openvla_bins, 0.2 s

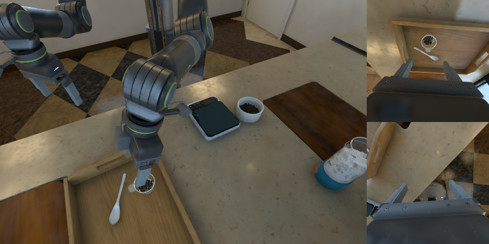R -359 -77 553, 3 63 77, -94 -25 25, 110. L -110 95 423, -28 72 63, 44 68 -59, 80. Camera 528, -3 -64 -77

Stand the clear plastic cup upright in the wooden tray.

done
